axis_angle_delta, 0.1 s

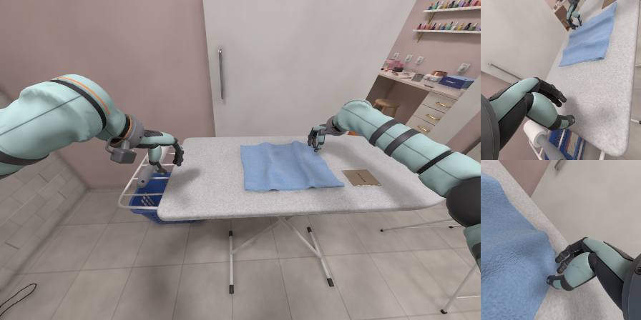R 732 -328 892, 1 0 -100, 100 7 1, 21, tips 12 18 104, 17 59 105, 4 44 105. L 536 145 980, 0 0 -100, -82 57 0, 28, tips 13 -19 104, 18 -59 105, 4 -59 105. Camera 233 -5 1248, 77 -6 -64, -6 -100 2

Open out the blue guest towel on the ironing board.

right position: 0.0 -0.1 -0.8; rotation: -0.57 0.81 0.13 0.3; gripper: 1.8; thumb: 0.1 0.0 0.0; index: 0.0 -0.1 0.0; middle: 0.0 -0.5 0.0
left position: 0.1 0.0 0.0; rotation: 0.68 0.73 -0.05 0.1; gripper: 2.8; thumb: 0.0 0.0 0.0; index: 0.0 0.0 0.0; middle: 0.0 0.0 0.0
